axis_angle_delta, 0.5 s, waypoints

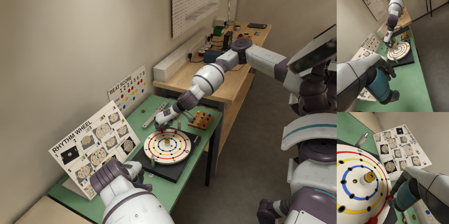R 751 -75 92, 30 -19 -93, 74 66 10, 2, tips 21 41 153, 25 71 155, 9 54 83. L 598 388 215, 1 0 -100, -42 91 0, 42, tips 22 -27 153, 34 -89 154, 9 -89 154. Base. Camera 246 748 923, 39 -70 -60, -89 -46 -4

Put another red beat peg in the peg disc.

right position: 0.0 0.0 -0.8; rotation: -0.02 0.20 -0.98 0.5; gripper: 0.0; thumb: 0.1 0.5 -0.1; index: 0.1 -0.4 -0.1; middle: 0.0 0.0 0.0
left position: -0.1 0.0 0.0; thumb: 0.0 0.0 0.0; index: 0.0 0.0 0.0; middle: 0.0 -0.1 0.0
base: 0.0 0.0 0.0
